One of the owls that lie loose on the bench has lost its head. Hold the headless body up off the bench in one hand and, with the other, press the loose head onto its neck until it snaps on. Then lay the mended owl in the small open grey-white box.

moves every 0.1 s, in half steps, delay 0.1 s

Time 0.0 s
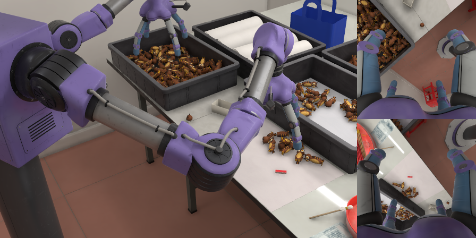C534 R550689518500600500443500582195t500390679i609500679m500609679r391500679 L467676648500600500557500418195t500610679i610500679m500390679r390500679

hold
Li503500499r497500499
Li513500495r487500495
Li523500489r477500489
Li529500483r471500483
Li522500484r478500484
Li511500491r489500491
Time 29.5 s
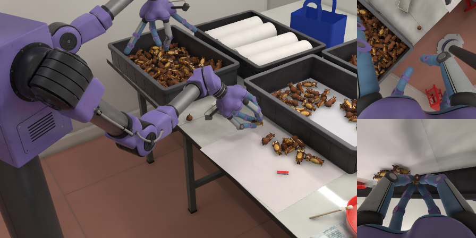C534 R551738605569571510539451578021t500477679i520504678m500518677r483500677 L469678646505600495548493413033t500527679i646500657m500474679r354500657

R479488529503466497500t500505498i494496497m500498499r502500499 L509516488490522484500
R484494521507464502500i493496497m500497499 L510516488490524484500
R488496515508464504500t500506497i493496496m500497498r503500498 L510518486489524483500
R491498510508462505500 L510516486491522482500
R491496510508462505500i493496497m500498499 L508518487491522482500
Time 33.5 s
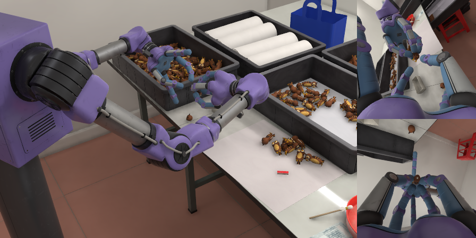C534 R501708609432535565429446455020t500477679i519505678m500517676r484500676 L488705621567541438429510431033t500527679i646500657m500474679r354500657

hold
R498500501504500494500
R494498500509502490500
R490498502512504485500
R490500502511504483500
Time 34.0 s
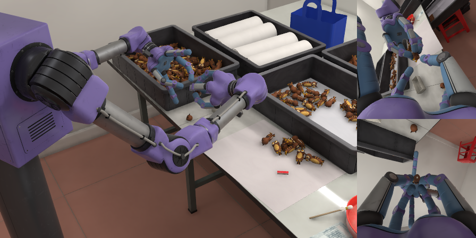C534 R500707609436536568425453453021t500477679i519504678m500518676r483500676 L488705621567541438429510431033t500527679i646500657m500474679r354500657

R492498503510504486500 L506504494
R494498502509504490500 L514510486
L519512482
L517512483
L517510483
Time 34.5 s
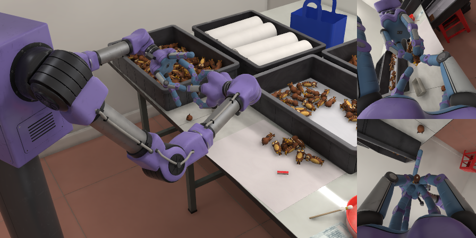C534 R499707610440536571421462453021t500477679i519504678m500518676r483500676 L492707618567541438429510431033t500527679i646500657m500474679r354500657

L515508484
L509506490
hold
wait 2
Lt500495500m500504500
hold
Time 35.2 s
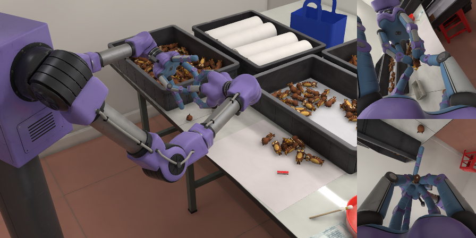C534 R499707610440536571421462453021t500477679i519504678m500518676r483500676 L494708616567541438429510431031t500525679i646500657m500474679r354500657

Lt500495500m500505500
Lt500495500m500505500
Lt500495500m500505500
Lt500495500m500505500
Lt500495500m500505500
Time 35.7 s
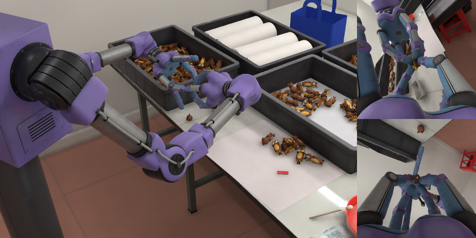C534 R499707610440536571421462453021t500477679i519504678m500518676r483500676 L494708616567541438429510431017t500518679i646500657m500481679r354500657

Lt500499499m500502499
Lt500497498i497500502m500505497r503500502
Li495500504r505500504
Lt500495498i494500505m500506497r506500505
Li492500506r508500506
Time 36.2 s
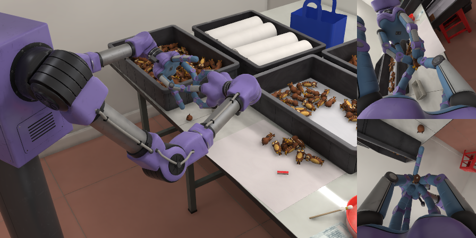C534 R499707610440536571421462453021t500477679i519504678m500518676r483500676 L494708616567541438429510431014t500517679i642500661m500482679r358500661

Li492500506r508500506
R500500500499500498500 Li493500505r507500505
hold
hold
Lt500495498i498500501m500507497r502500501
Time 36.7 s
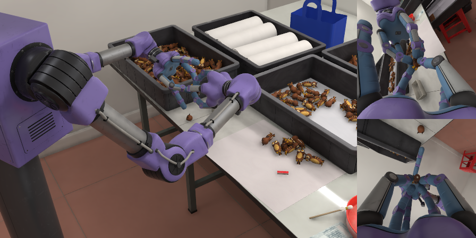C534 R499707610440537571420462453021t500477679i519504678m500518676r483500676 L494708616567541438429510431014t500516679i633500668m500482679r367500668

Rt500500499i501496500m500504501r496500501 Lt500495497i495500503m500509496r505500503
Rt500495500i508496501m500510502r490500502 Lt500494497i493500504r507500504
Rt500492500i512496501m500513502r487500502 Li493500504r507500504
Rt500493500i511497501r489500501 Li494500503r506500503
Rt500496500i509498501r494500501 Li496500502r504500502
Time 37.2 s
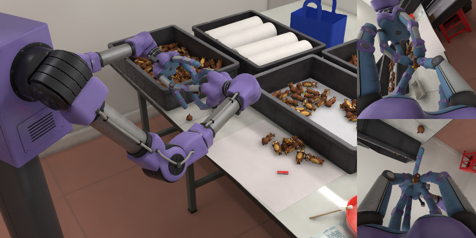C534 R499707610440537571420462453040t500470679i530500679m500530678r471500678 L494708616567541438429510431013t500515679i624500673m500482679r376500673

Ri504499500
Ri500501500
Ri499501500
hold
Ri499500500
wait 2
R512492485
R524486472t500499500i501500500m500501500r499500500
